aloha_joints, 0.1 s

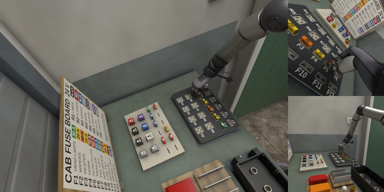R joints 139 52 -54 93 -96 43 42, 297 -544 60, 0 0 -100, 100 -5 0, 0, tips 12 31 104, 13 46 106, 6 38 54, -8 36 48. Torso joints 825. Base. Camera 619 -99 737, -7 -64 -77, -93 32 -19
[2.429, 0.907, -0.938, 1.619, -1.675, 0.755, 0.732, 0.00, 0.012, 0.031, 0.104, 0.013, 0.046, 0.106, 0.006, 0.038, 0.054, -0.008, 0.036, 0.048, 0.825, 0.000, 0.000, 0.000]

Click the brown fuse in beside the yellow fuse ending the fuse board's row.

[2.409, 0.935, -0.910, 1.600, -1.673, 0.741, 0.719, 0.00, 0.015, 0.055, 0.092, 0.019, 0.021, 0.093, 0.006, 0.038, 0.053, -0.008, 0.036, 0.047, 0.825, 0.000, 0.000, 0.000]
